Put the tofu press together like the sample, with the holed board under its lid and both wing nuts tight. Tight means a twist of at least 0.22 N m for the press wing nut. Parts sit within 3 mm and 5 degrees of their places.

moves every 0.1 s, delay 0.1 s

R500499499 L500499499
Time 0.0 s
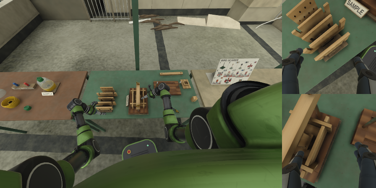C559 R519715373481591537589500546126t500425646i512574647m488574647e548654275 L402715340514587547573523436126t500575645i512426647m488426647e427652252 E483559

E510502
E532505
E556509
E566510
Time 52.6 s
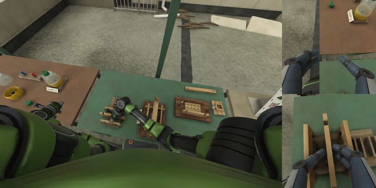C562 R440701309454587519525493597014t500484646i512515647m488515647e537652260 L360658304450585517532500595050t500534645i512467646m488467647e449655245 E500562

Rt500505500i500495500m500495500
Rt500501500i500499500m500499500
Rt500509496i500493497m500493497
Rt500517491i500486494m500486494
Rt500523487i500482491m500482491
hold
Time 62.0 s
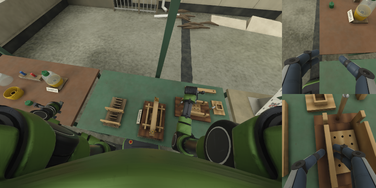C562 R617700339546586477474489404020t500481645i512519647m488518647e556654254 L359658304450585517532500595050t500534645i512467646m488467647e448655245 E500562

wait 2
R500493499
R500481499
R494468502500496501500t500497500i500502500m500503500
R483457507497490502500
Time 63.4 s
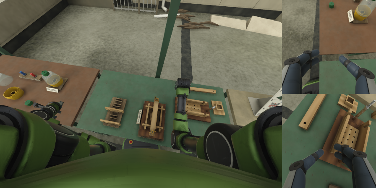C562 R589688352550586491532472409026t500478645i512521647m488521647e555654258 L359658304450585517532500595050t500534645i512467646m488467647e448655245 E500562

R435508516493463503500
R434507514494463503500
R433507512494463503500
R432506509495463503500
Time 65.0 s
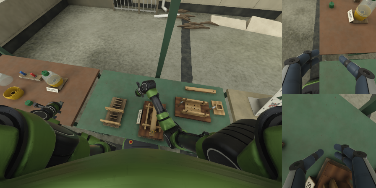C562 R499694355508592539589476539026t500478645i512521647m488521647e546653262 L359658304450585517532500595050t500534645i512467646m488467647e448655245 E500562

R431495461501464510500
R432494457502464511500
R433493454501464511500
R433492452501464512500
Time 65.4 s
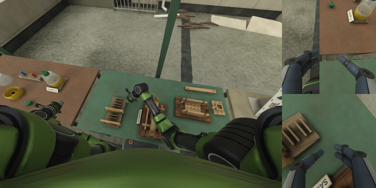C562 R476693343483590539569483571026t500478645i512521647m488521647e544653262 L360658304450585517532500595050t500534645i512467646m488467647e448655245 E500562

R436492452500466512500
R439491453499467512500
R447492458499472511500
R459493467499478509500
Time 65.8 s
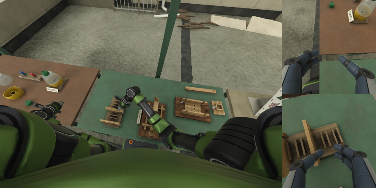C562 R455691329459587528540489591026t500478645i512521647m488521647e540652263 L360658304450585517532500595050t500534645i512467646m488467647e448655245 E500562

R473495477499485507500
R486497487
hold
hold
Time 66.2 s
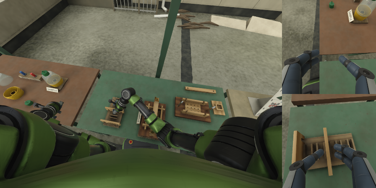C562 R446690322449584520525492596026t500478645i512521647m488521647e537652264 L360658304450585517532500595050t500534645i512467646m488467647e449655245 E500562

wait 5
R502499499
hold
hold
hold
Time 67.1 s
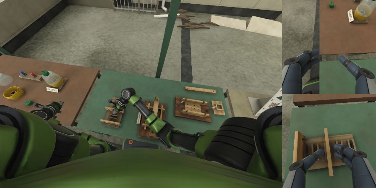C562 R446689321449583520525492597026t500478645i512521647m488521647e537652264 L360658304450585517532500595050t500534645i512467646m488467647e449655245 E500562

R501507499
R501516499
R501523498
R501527498
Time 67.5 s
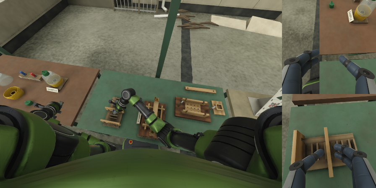C562 R446692321449583520525492597026t500478645i512521647m488521647e537652264 L360658304450585517532500595050t500534645i512467646m488467647e449655245 E500562

R501526498500499500500
R502523498
R502516499
hold
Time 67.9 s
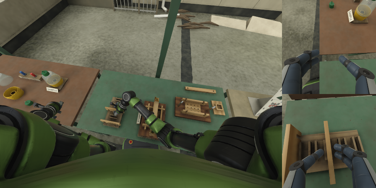C562 R446700321449584519524493597026t500478645i512521647m488521647e537652264 L360658304450585517532500595050t500534645i512467646m488467647e449655245 E500562

R501503499
hold
hold
Rt500504500i500495500m500495500
Ri500494500
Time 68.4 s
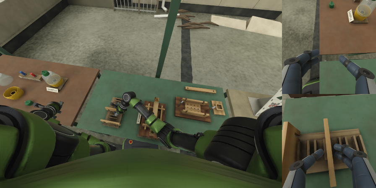C562 R446702321449584519524493597026t500478645i512521647m488521647e537652264 L360658304450585517532500595050t500534645i512467646m488467647e448655245 E500562

Rt500504500m500494500
Rt500505500i500494500m500494500
Ri500494500m500494500
Rt500504500i500494500m500494500
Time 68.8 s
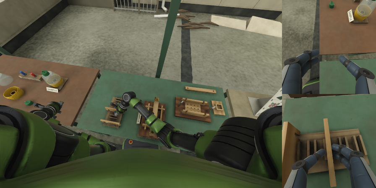C562 R446702321449584519524493597014t500483645i512514647m488514647e537652264 L360658304450585517532500595050t500534645i512467646m488467647e449655245 E500562

Rt500505500i500494499m500494499
Rt500499500i500499499m500497499
Rt500508497i500493497m500493497
Rt500516492i500486494m500487494
